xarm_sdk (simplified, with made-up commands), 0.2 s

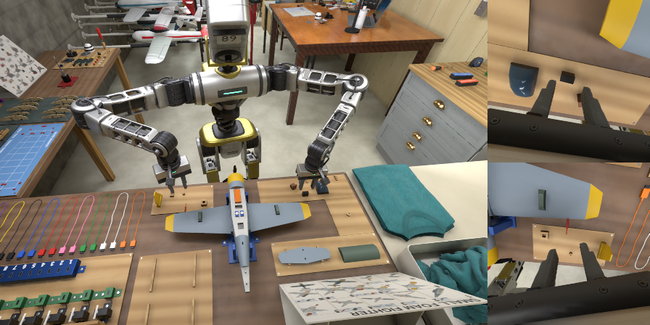R 359 -270 177, 0 0 -100, 18 -98 0, 36. L 406 237 63, -1 0 -100, -19 -98 0, 41. Base. Camera 923 -185 851, -66 19 -72, 27 96 0
right.set_servo_cartesian([359.4, -269.9, 176.5, 180.0, 0.1, 10.2])
right.set_gripper_position(274)
left.set_servo_cartesian([406.3, 237.4, 62.7, -179.9, 0.4, -10.7])
left.set_gripper_position(315)
base.move(0.0, 0.0, 0.0)

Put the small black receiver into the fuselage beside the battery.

right.set_servo_cartesian([359.4, -269.7, 176.5, 180.0, 0.1, 10.2])
left.set_servo_cartesian([407.9, 238.2, 53.7, -179.9, 0.2, -11.7])
base.move(-0.2, 0.0, 0.0)
